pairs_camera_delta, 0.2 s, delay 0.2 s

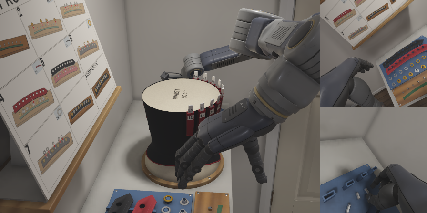R 69 1 1494, 1 91 41, -34 -38 86, 5, tips 15 32 124, 15 61 126, 6 44 74, -10 40 66, -21 39 60. L 97 106 576, 5 89 46, 99 2 -15, 96, tips 15 12 123, 21 -106 124, 4 -106 125, -13 -107 122, -28 -104 102. Base. Camera 728, -5 -89 -46

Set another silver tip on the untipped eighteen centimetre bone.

R: position x=-5 y=+15 z=+6 rotation rx=+0.1 ry=+0.7 rz=+0.4 grip=-1 thumb thumb_x=+0 thumb_y=+0 thumb_z=+0 index index_x=+0 index_y=+0 index_z=+0 middle middle_x=+0 middle_y=+0 middle_z=+0 ring ring_x=+0 ring_y=+0 ring_z=+0 little little_x=+0 little_y=+0 little_z=+0 | L: position x=+0 y=+0 z=+0 rotation rx=+0.1 ry=+0.0 rz=+0.0 | base forward=+0 left=+0 turn_left=+0.0
